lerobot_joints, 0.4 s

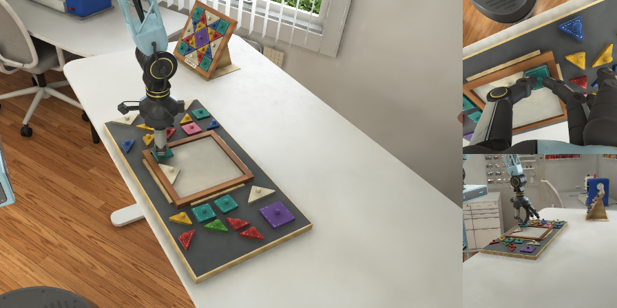R joints -8 34 0 130 13 13 -73, 544 86 80, 3 6 -100, 36 93 7, 8, tips 0 -16 176, 30 111 167, 0 15 178, -30 111 167. Torso joints 622. Base. Camera 229 -751 822, 42 63 -65, 87 -49 8
{"j1.pos": -8.2, "j2.pos": 34.4, "j3.pos": 0.1, "j4.pos": 130.4, "j5.pos": 12.8, "j6.pos": 13.1, "j7.pos": -73.0, "grip.pos": 5, "thumb_x.pos": 0.0, "thumb_y.pos": -16.4, "thumb_z.pos": 176.1, "index_x.pos": 30.3, "index_y.pos": 111.3, "index_z.pos": 167.2, "middle_x.pos": 0.0, "middle_y.pos": 14.6, "middle_z.pos": 178.5, "ring_x.pos": -30.3, "ring_y.pos": 111.3, "ring_z.pos": 167.2, "t1.pos": 622.2, "forward.pos": 0.0, "left.pos": 0.0, "turn_left.pos": 0.0}

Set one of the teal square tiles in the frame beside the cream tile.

{"j1.pos": -8.1, "j2.pos": 35.8, "j3.pos": 0.6, "j4.pos": 130.4, "j5.pos": 12.9, "j6.pos": 11.7, "j7.pos": -72.9, "grip.pos": 0, "thumb_x.pos": 0.0, "thumb_y.pos": -12.9, "thumb_z.pos": 175.0, "index_x.pos": 30.3, "index_y.pos": 111.4, "index_z.pos": 167.2, "middle_x.pos": 0.0, "middle_y.pos": 9.0, "middle_z.pos": 176.6, "ring_x.pos": -30.3, "ring_y.pos": 111.4, "ring_z.pos": 167.2, "t1.pos": 622.2, "forward.pos": -0.1, "left.pos": 0.0, "turn_left.pos": 0.0}
